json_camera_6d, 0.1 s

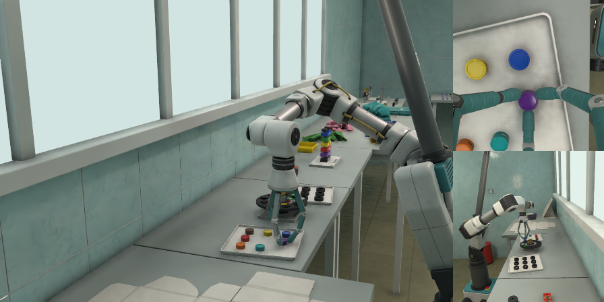R 156 243 1343, 2 98 21, 53 17 -83, 23, tips 0 -17 200, 15 9 200, -17 10 200. Base. Camera 1361, -2 -98 -21
{"arm": {"position": [0.156, 0.243, 1.343], "rotation": [0.850, -0.131, 0.510, 0.526, 0.171, -0.833], "gripper": 0.023, "thumb": [0.000, -0.017, 0.200], "index": [0.015, 0.009, 0.200], "middle": [-0.017, 0.010, 0.200]}, "base": [0.000, 0.000, 0.000]}

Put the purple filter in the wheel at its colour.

{"arm": {"position": [0.157, 0.238, 1.344], "rotation": [0.850, -0.131, 0.510, 0.527, 0.171, -0.833], "gripper": 0.005, "thumb": [0.000, -0.006, 0.195], "index": [-0.003, -0.002, 0.192], "middle": [0.002, -0.001, 0.193]}, "base": [0.000, 0.000, 0.000]}
